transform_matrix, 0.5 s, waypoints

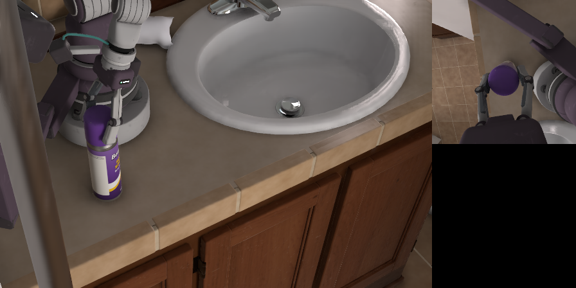R 65 -166 155, -21 -29 -93, -80 59 0, 46. Camera 361 -827 881, -12 67 -73, 97 23 5
matrix: -0.556 -0.804 -0.210 0.065 -0.751 0.595 -0.288 -0.166 0.357 -0.002 -0.934 0.155; gripper: 0.046

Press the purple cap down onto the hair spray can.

matrix: -0.556 -0.804 -0.208 0.066 -0.751 0.594 -0.288 -0.166 0.355 -0.004 -0.935 0.150; gripper: 0.061
